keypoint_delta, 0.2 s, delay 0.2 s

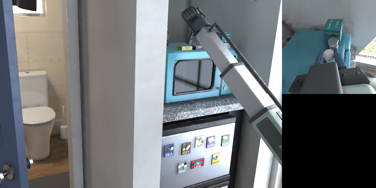R 339 134 1498, 55 54 64, 76 0 -65, 34. Camera 1592, 1 27 96, 100 -2 0

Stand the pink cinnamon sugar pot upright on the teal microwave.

R500494500526501478475500522
